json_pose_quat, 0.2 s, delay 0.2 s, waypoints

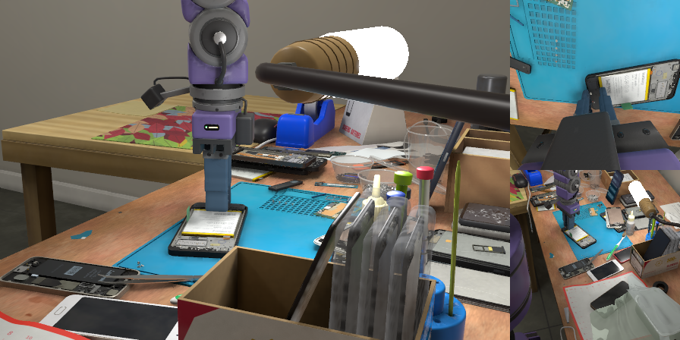R 488 203 23, 0 1 -100, 4 -100 -1, 18. Camera 637 -570 294, -12 95 -28, 99 13 1
{"arm": {"position": [0.488, 0.203, 0.023], "rotation": [0.005, -1.000, -0.019, 0.000], "gripper": 0.018}}

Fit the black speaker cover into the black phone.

{"arm": {"rotation": [0.003, -1.000, -0.023, 0.000], "gripper": 0.023}}
